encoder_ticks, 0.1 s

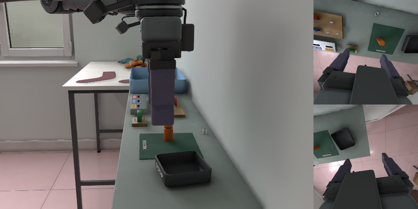R joints -7 -2 19 107 -1 -99 -19, 375 -363 991, 1 -1 -100, 1 -100 1, 94. L joints 7 -5 -37 86 -2 -93 39, 392 -24 962, 1 0 -100, -1 -100 0, 94. Torso joints 665. Base. Camera 348 -783 1110, 5 96 -27, 100 -5 0
1974,2021,2268,3264,2040,920,1831,94,2123,1995,1622,3026,2029,985,2488,94,665,0,0,2048

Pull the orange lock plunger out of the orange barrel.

1935,2020,2241,3290,2033,992,1837,54,2120,2022,1589,3043,2019,1020,2483,54,665,0,0,2048
